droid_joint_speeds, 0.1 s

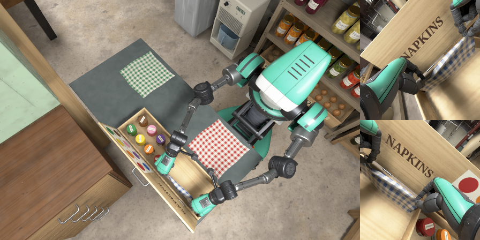R joints 105 13 -54 46 53 -67 17, 804 -97 122, 13 12 -99, 98 17 14, 0, tips 15 37 124, 17 52 125, 7 45 62, -10 43 56, -22 42 51. L joints 105 12 -54 45 53 -67 11, 803 96 121, 14 -4 -99, -96 26 -14, 0, tips 15 -37 123, 20 -51 124, 7 -45 62, -10 -43 56, -22 -42 51. Torso joints 112. Base. Camera 915 39 1264, -29 -24 -93, -73 68 5

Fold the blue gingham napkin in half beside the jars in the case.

[0.07, -0.06, 0.02, -0.15, 0.02, 0.01, -0.07, 1.00, 0.000, 0.000, 0.000, 0.000, 0.000, 0.000, 0.000, 0.000, 0.000, 0.000, 0.000, 0.000, 0.000, 0.000, 0.000, 0.06, -0.07, 0.01, -0.14, 0.01, 0.01, -0.05, 1.00, 0.000, 0.000, 0.000, 0.000, 0.000, 0.000, 0.000, 0.000, 0.000, 0.000, 0.000, 0.000, 0.000, 0.000, 0.000, 0.000, 0.000, 0.000, 0.00]
